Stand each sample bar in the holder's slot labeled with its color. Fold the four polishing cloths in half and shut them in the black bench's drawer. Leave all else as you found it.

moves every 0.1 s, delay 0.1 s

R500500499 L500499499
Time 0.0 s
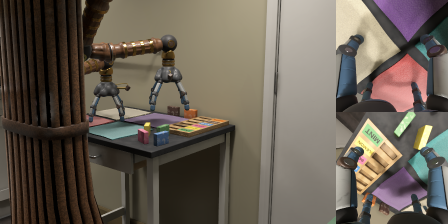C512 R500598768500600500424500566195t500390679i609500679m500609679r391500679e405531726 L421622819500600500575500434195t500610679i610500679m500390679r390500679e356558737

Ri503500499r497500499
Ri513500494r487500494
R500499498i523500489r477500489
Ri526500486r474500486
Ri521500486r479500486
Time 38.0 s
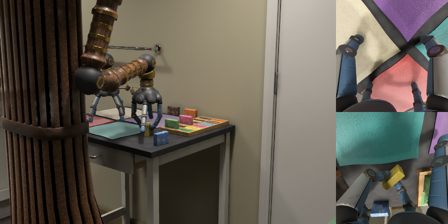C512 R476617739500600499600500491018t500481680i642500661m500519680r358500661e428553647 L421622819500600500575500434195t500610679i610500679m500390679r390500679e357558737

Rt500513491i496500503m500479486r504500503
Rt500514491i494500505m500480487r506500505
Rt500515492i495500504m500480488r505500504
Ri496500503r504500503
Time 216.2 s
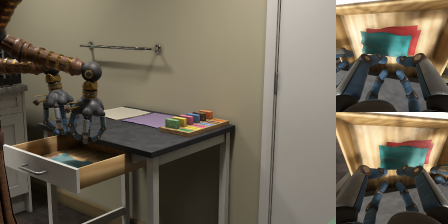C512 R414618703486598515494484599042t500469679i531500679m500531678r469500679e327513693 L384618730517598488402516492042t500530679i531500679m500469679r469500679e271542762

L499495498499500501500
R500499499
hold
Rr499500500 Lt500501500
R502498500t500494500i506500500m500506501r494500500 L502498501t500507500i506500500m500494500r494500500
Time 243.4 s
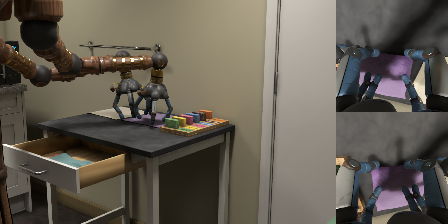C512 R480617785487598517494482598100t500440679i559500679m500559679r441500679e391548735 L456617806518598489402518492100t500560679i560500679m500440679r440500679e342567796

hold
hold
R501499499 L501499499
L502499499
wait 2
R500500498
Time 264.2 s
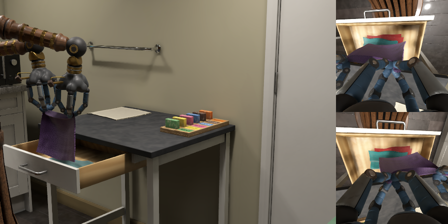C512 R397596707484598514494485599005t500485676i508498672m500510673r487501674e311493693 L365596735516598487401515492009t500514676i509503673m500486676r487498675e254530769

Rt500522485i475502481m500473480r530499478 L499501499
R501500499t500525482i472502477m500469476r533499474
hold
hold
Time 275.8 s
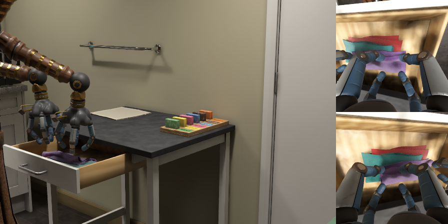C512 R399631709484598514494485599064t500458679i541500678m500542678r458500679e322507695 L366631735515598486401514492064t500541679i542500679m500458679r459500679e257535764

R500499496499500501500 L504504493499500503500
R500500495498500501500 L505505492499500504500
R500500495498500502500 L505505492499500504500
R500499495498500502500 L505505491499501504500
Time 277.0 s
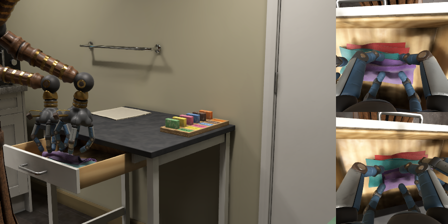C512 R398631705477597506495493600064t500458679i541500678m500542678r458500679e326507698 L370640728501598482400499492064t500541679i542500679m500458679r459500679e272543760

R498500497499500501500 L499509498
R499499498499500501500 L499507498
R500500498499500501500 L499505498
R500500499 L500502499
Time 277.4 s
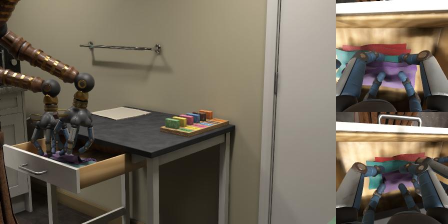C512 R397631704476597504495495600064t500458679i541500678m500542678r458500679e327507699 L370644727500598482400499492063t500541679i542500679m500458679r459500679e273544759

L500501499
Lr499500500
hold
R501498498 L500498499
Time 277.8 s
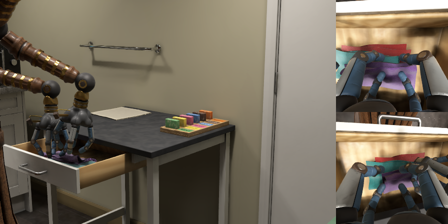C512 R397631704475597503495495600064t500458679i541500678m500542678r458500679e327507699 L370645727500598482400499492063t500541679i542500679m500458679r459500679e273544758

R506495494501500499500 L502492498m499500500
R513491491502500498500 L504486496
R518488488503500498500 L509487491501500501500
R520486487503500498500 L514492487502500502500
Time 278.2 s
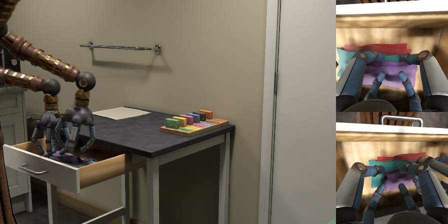C512 R400629702477597505495494600064t500458679i541500678m500542678r458500679e327508699 L371641727500598482400499492063t500541679i542500679m500458679r458500679e273544759

R520486487503500498500 L517494485502501503500
R520487487503500498500 L515495487503501503500e519511487
R518488488502500498500 L509500491
R515490490502500498500 L504506496
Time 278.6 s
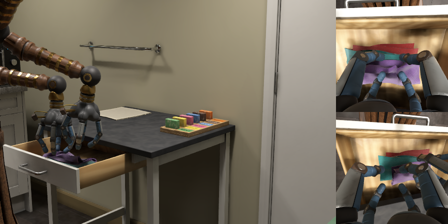C512 R409623697480598509495490599064t500458679i541500678m500542678r458500679e329511698 L377639721496599485400495493063t500541679i542500679m499458679r458500679e280548755

R512492492502500498500 L500508498
R511493492 L500508497
R509493493501500499500 L501508497
R508494494 L502506497
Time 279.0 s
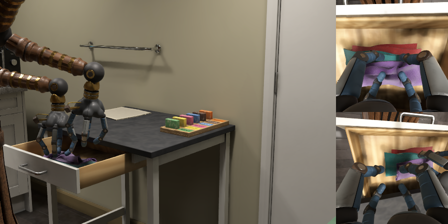C512 R415619694482598511494488599064t500458679i541500678m500542678r458500679e331513698 L378642720496599485400495493063t500541679i542500679m500458679r458500679e282549753

R507495494501500499500 L502496496m501500500
R507496495 L503486495
R505496496501500499500 L508486493
R504497497 L512492490
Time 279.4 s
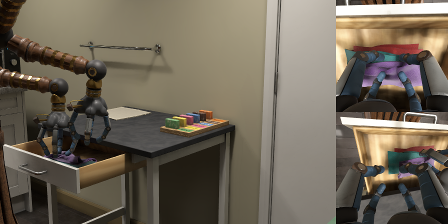C512 R418617692484598512494487599064t500458679i541500678m500542678r458500679e333514698 L379640719496599485400495493063t500541679i542500679m500458679r458500679e283549753

R503498497501500500500 L515494488e512507486
R503498497 L514495488
L509501491
L503507496
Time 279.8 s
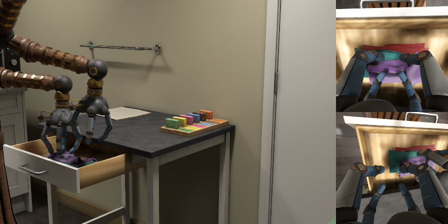C512 R420616691484598513494486599064t500458679i541500678m500542678r458500679e333515698 L384637715496599485400495493063t500541679i542500679m500458679r458500679e287552748

L500509498
L500509498
L501510498
L501509497
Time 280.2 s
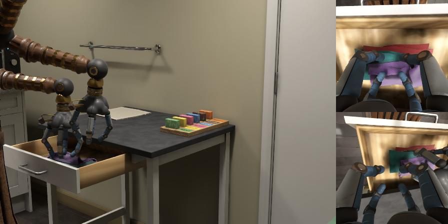C512 R420616691484598513494486599064t500458679i541500678m500542678r458500679e333515698 L385641714496599485400495493063t500541679i542500679m500458679r458500679e289552747

L501505498
hold
hold
hold
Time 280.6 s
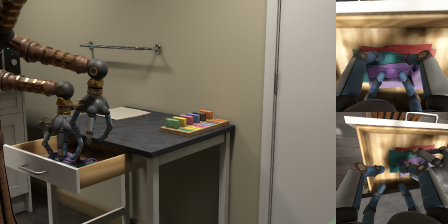C512 R420616691484598513494486599064t500458679i541500678m500542678r458500679e333515698 L386644713496599485400495493063t500541679i542500679m500458679r459500679e289553746

L500497499
L500493498
L500488499r499499501
L500485499
L500484500e497500500
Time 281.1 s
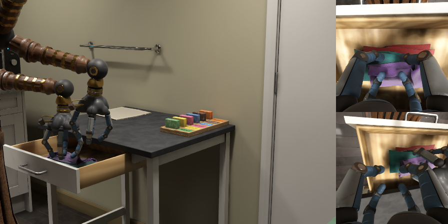C512 R420616691484598513494486599064t500458679i541500678m500542678r458500679e333515698 L386641713496599485400495493063t500541679i542500679m500458679r458500679e289552747

L499484501r501500499
L498484503501500499500
L497485506501500498500
L497487509501500498500
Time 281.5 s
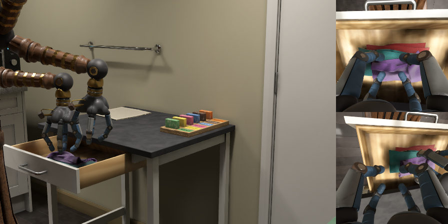C512 R420616691484598513494485599064t500458679i541500678m500542678r458500679e333515698 L385634714497599486400496493063t500541679i542500679m500458679r458500679e287552749

L496489512502500498500
L496489512502500497500
L496489512502500497500
L496490511502500497500
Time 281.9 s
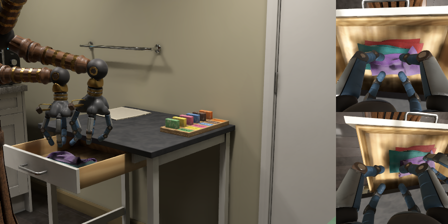C512 R420616691484598513494486599064t500458679i541500678m500542678r458500679e333515698 L384629720501599488400500493063t500541679i542500679m500458679r459500678e283549754

L496491510501500497500
L497492508501500498500e491497503
L498494506e495499501
hold
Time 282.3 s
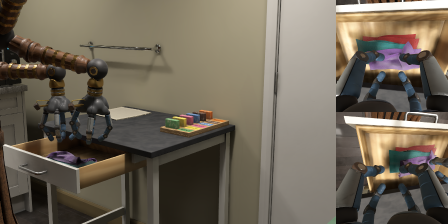C512 R420616691484598513494486599064t500458679i541500678m500542678r458500679e333515698 L382625725505599490400505493063t500541679i542500679m500458679r459500678e278546757

hold
hold
hold
L497501497499499499500
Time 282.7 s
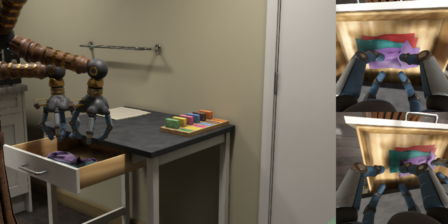C512 R420616691484598513494486599064t500458679i541500678m500542678r458500679e333515698 L382624725505599490400504493063t500541679i542500679m500458679r459500678e278546757

L493502496498499499500
L489504494496500499500
L486506492494500498500
L483507492493499498500
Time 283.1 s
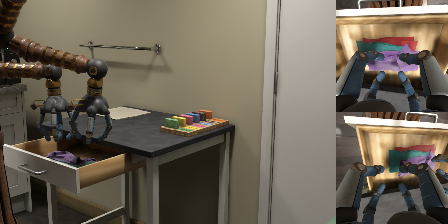C512 R420616691484598513494486599064t500458679i541500678m500542678r458500679e333515698 L379626724507599486401506492063t500541679i542500679m500458679r459500678e275545759

L482507490492499498500
L482507490492500498500
L483508491492500498500e480491501
L484509491492499498500e482493499
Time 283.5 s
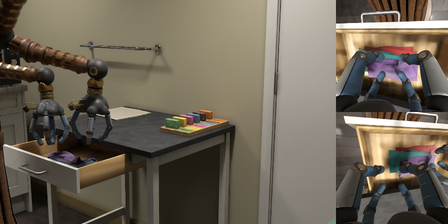C512 R420616691484598513494486599064t500458679i541500678m500542678r458500679e333515698 L371629720510596475401508490063t500541679i542500679m500458679r459500678e266541761

L486511492494499498500
L491515495496500499500
L496519497
L499520499
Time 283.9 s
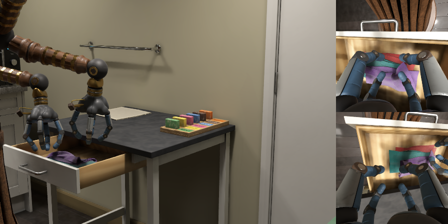C512 R420616691484598513494486599064t500458679i541500678m500542678r458500679e334515698 L366635717513594468401509489063t500541679i542500679m500458679r459500678e260539761

L500519499
L500515498
L500510499e501503495
L498505501
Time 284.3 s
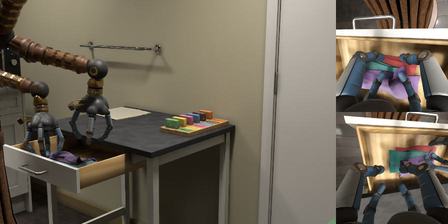C512 R420616691484598513494486599064t500458679i541500678m500542678r458500679e334515698 L366643717512594467401509489063t500541679i542500679m500458679r459500678e262540760

L495502504
L494501506r499501501
L494502507
L495502507
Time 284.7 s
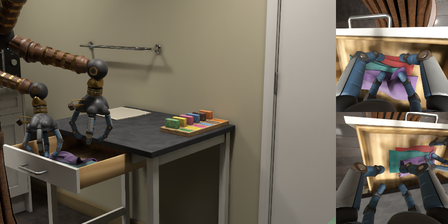C512 R420616691484598513494486599064t500458679i541500678m500542678r458500679e334515698 L364644719512594467401509489063t500541679i542500679m500458679r459500679e261539760

L496501508
L497501508
L497501507
L497501507r499500500
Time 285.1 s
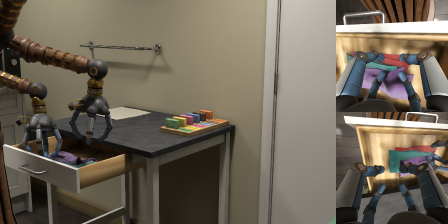C512 R420616691484598513494486599064t500458679i541500678m500542678r458500679e334515698 L362645723512594467401509489063t500541679i542500679m500458679r459500679e260538761

L498501506
L500500503
hold
hold
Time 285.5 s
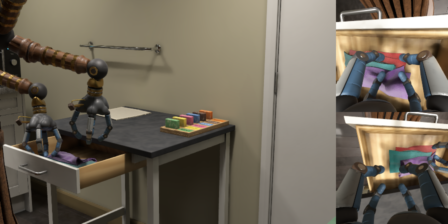C512 R420616691484598513494486599064t500458679i541500678m500542678r458500679e334515698 L362645725512594467401509489063t500541679i542500679m500458679r459500679e259537762

L500500499
Lr498499500
Lr498499501
hold
L500500499
hold
Lr499500500
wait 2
L499500503499499499500
L498500507498499498500
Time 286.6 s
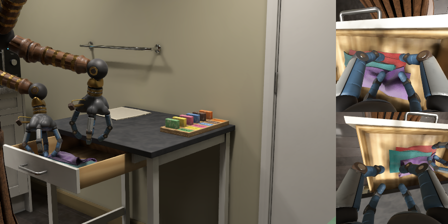C512 R420616691484598513494486599064t500458679i541500678m500542678r458500679e334515698 L362645725512594467401509489063t500541679i542500679m500458679r458500679e259537762

L497500508498499497500r499501500
L497500507498500497500
L498500507499500498500
L500500506499500498500r499500500
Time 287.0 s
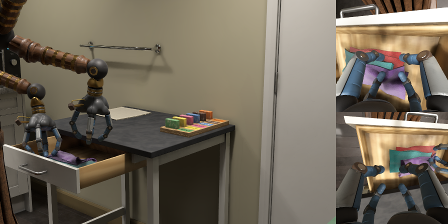C512 R420616691484598513494486599064t500458679i541500678m500542678r458500679e334515698 L361646729516592465402512487063t500541679i542500679m500458679r458500679e257535764

L501500505
L501500504r500499500
hold
L500499500
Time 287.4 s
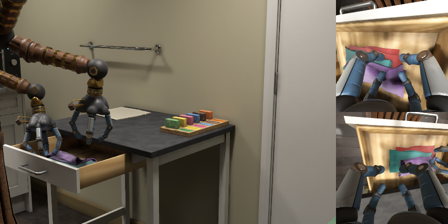C512 R420616691484598513494486599064t500458679i541500678m500542678r458500679e334515698 L361646731518591464402514487063t500541679i542500679m501458679r458500679e256534765

hold
hold
L500497499e498501497
L500493499
L500488498
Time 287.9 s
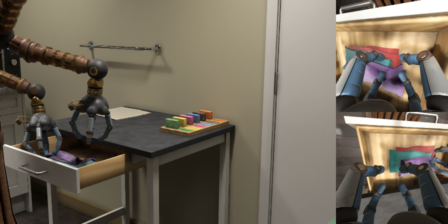C512 R420616691484598513494486599064t500458679i541500678m500542678r458500679e334515698 L361645732518591464402514487063t500541679i542500679m501458679r458500679e256534764

L499484498
L499482497
L500482497
L502483495501500501500
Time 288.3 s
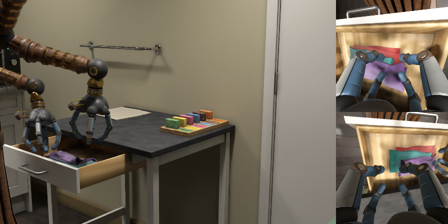C512 R420616691484598513494486599064t500458679i541500678m500542678r458500679e334515698 L360639731518592464402514487063t500541679i542500679m501458679r458500679e253532765

L504484493502500502500
L507485491504500502500
L509487490505501503500
L509487488506501503500
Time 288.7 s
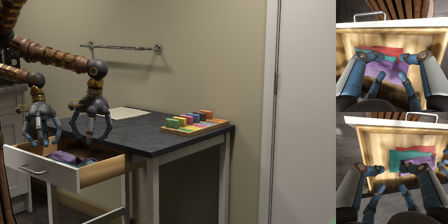C512 R420616691484598513494486599064t500458679i541500678m500542678r458500679e334515698 L362632729516593467402513488063t500541679i542500679m501458679r458500679e254532766

L510487488506501503500e512509495
L509488489505501503500
L508489489505501503500
L506492491504501502500
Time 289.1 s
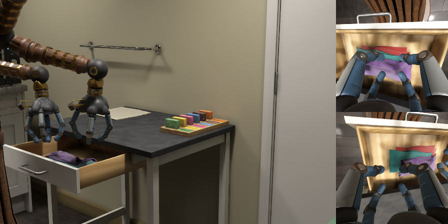C512 R420616691484598513494486599064t500458679i541500678m500542678r458500679e334515698 L366627725511596474401509490063t500541679i542500679m501458679r458500679e259536765

L505494494503500501500
hold
hold
hold
